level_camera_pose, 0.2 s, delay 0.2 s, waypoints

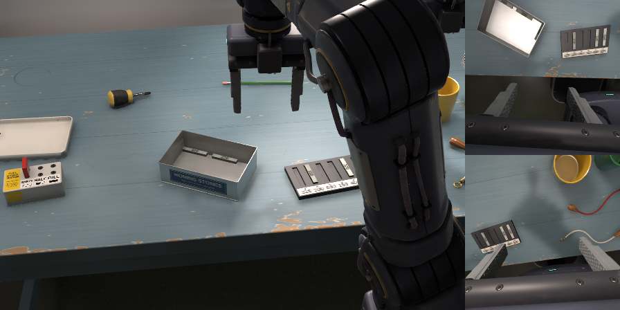R 329 532 888, 0 100 0, 100 0 3, 110. L 42 515 750, 0 100 0, 100 0 4, 76. Camera 1557, -1 64 77, 100 2 0
R582633472500600500600500503110 L511629437500600500600500504076

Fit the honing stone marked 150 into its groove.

R588633472500600500600500503110 L520642446500600500599500513014
